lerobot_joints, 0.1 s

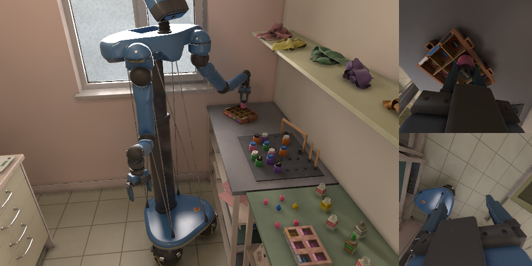R joints 45 1 116 0 -113 -45, 336 -470 992, 5 -5 -100, 0 -100 5, 94. L joints 96 38 59 0 -98 22, 21 781 980, 0 -1 -100, 88 47 0, 35. Torso joints 800. Base. Camera 1309 -1026 1947, -61 61 -50, 71 70 -2
{"right_j1.pos": 45.0, "right_j2.pos": 1.4, "right_j3.pos": 115.8, "right_j4.pos": 0.1, "right_j5.pos": -113.2, "right_j6.pos": -44.9, "right_grip.pos": 100, "left_j1.pos": 96.0, "left_j2.pos": 37.7, "left_j3.pos": 59.5, "left_j4.pos": 0.0, "left_j5.pos": -97.7, "left_j6.pos": 22.2, "left_grip.pos": 37, "t1.pos": 800.1, "forward.pos": 0.0, "left.pos": 0.0, "turn_left.pos": 0.0}

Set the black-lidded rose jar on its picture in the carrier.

{"right_j1.pos": 45.0, "right_j2.pos": 1.4, "right_j3.pos": 115.8, "right_j4.pos": 0.2, "right_j5.pos": -113.2, "right_j6.pos": -45.0, "right_grip.pos": 100, "left_j1.pos": 96.0, "left_j2.pos": 37.6, "left_j3.pos": 59.5, "left_j4.pos": 0.0, "left_j5.pos": -97.6, "left_j6.pos": 21.9, "left_grip.pos": 0, "t1.pos": 800.1, "forward.pos": 0.1, "left.pos": -0.1, "turn_left.pos": 0.0}
